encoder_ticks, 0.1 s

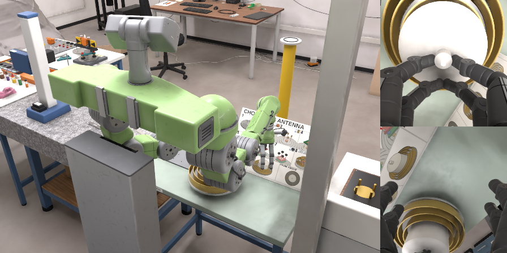R joints -9 33 38 31 134 128 -74, 639 -105 180, 0 0 -100, -79 -62 0, 122, tips 19 -69 147, 18 69 147, -18 69 147, -18 -69 147. L joints -15 11 49 47 51 -137 -91, 564 74 155, 1 1 -100, 92 39 1, 16, tips 18 15 145, 18 -17 144, -18 -6 142, -18 6 142. Torso joints 838. Base. Camera -641 -668 1139, 69 52 -50, 59 -81 -2
1940,2421,2484,2403,3576,3505,1202,122,19,-69,147,18,69,147,-18,69,147,-18,-69,147,1882,2177,2609,2582,2630,487,1017,16,18,15,145,18,-17,144,-18,-6,142,-18,6,142,838,0,0,2048

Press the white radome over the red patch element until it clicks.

1940,2418,2490,2404,3573,3509,1199,122,19,-69,147,18,69,147,-18,68,147,-18,-69,147,1887,2162,2623,2586,2643,480,1020,15,18,15,144,18,-17,145,-18,-7,142,-18,7,142,837,0,0,2048
